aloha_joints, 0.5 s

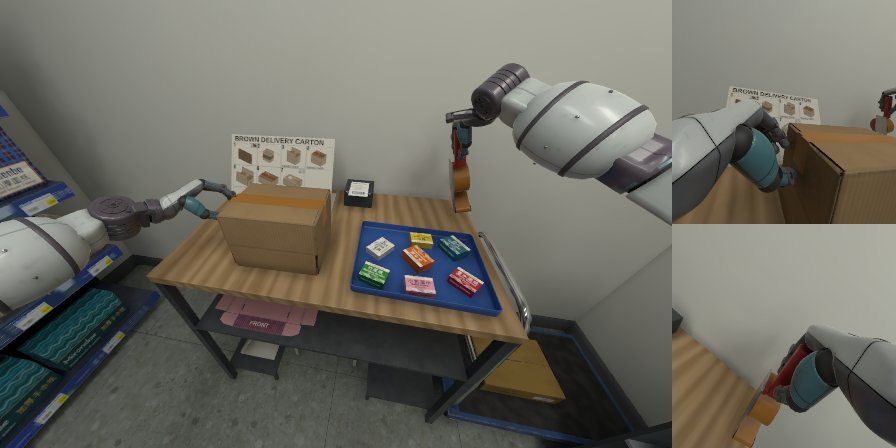R joints 110 52 -67 82 45 -73 33, 936 -458 265, 15 -26 -95, 97 -15 20, 16, tips 22 40 153, 29 77 154, 6 76 155. L joints 84 67 -64 94 142 -22 -25, 817 289 151, 19 -77 -60, -89 11 -43, 37, tips 21 -30 154, 30 -87 155, 6 -87 154. Torso joints 429. Base. Camera 226 -5 535, 79 -4 -62, -6 -100 0
[1.468, 1.166, -1.108, 1.642, 2.484, -0.376, -0.438, 0.31, 0.021, -0.030, 0.154, 0.030, -0.087, 0.155, 0.006, -0.087, 0.154, 1.922, 0.912, -1.164, 1.431, 0.778, -1.276, 0.580, 0.13, 0.022, 0.040, 0.153, 0.029, 0.077, 0.154, 0.006, 0.076, 0.155, 0.429, 0.000, 0.000, 0.000]

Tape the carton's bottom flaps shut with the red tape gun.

[1.464, 1.165, -1.104, 1.639, 2.488, -0.378, -0.443, 0.31, 0.021, -0.029, 0.154, 0.030, -0.087, 0.155, 0.006, -0.087, 0.154, 1.860, 0.847, -1.190, 1.380, 0.661, -1.289, 0.678, 0.01, 0.025, 0.067, 0.143, 0.029, 0.063, 0.149, 0.006, 0.064, 0.149, 0.429, 0.000, 0.000, 0.000]
